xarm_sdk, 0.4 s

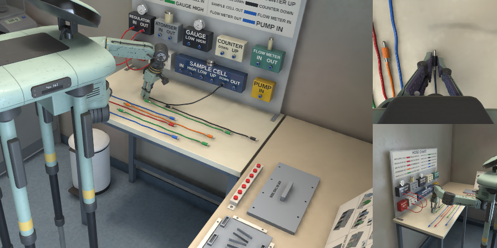R 656 195 25, -8 28 -96, 97 25 -1, 11. Base. Camera -470 -1131 984, 62 57 -54, 71 -70 8
arm.set_servo_cartesian([656.3, 194.6, 25.5, -179.7, -17.0, 104.2])
arm.set_gripper_position(80)
base.move(0.0, 0.0, 0.0)

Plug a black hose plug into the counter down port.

arm.set_servo_cartesian([666.4, 181.4, 65.9, -179.8, -17.0, 99.5])
arm.set_gripper_position(0)
base.move(-0.2, 0.0, 0.0)
